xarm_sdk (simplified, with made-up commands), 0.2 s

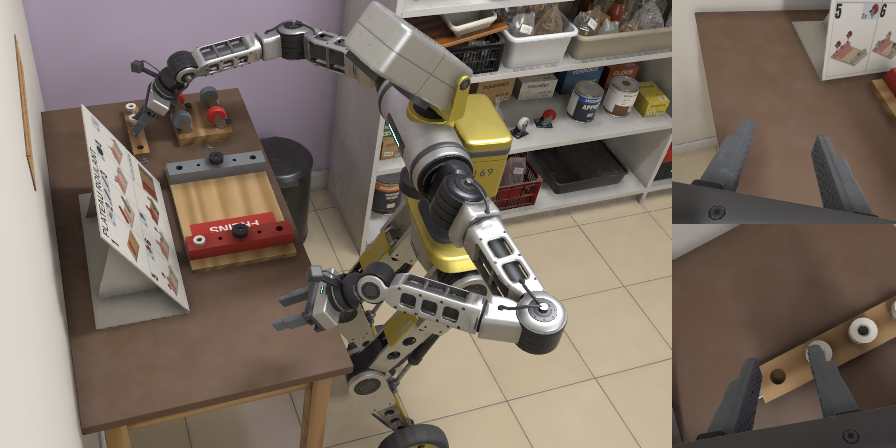R 635 -414 900, 56 -10 -82, -18 -98 0, 40. L 403 305 969, 73 -30 -61, -37 -93 0, 50. Base. Camera 628 1261 2169, -22 -68 -70, -97 23 8
right.set_servo_cartesian([634.7, -413.6, 900.2, -179.9, -34.9, -10.5])
right.set_gripper_position(311)
left.set_servo_cartesian([402.8, 305.0, 969.1, 179.7, -52.1, -21.8])
left.set_gripper_position(385)
base.move(0.0, 0.0, 0.0)

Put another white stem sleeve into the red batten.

right.set_servo_cartesian([641.9, -442.5, 900.1, -180.0, -35.1, -12.9])
left.set_servo_cartesian([402.8, 305.1, 968.9, 179.7, -52.1, -21.8])
base.move(0.2, 0.0, 0.0)
